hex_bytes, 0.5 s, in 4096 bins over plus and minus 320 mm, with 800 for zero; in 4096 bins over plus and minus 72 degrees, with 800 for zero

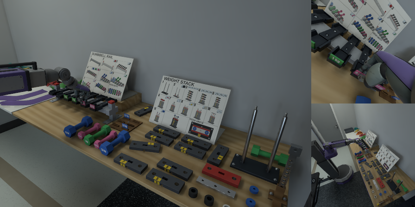R -434 512 1144, 0 100 -1, 61 1 79, 0, tips 15 39 122, 23 53 121, 6 55 122, -8 28 65, -17 31 56. Base. Camera 630, 1 41 91, 100 -2 0

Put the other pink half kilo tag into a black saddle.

7FC7FD80E80480D801FFF8067F780A7FE808802802806808800800800800800800800800800
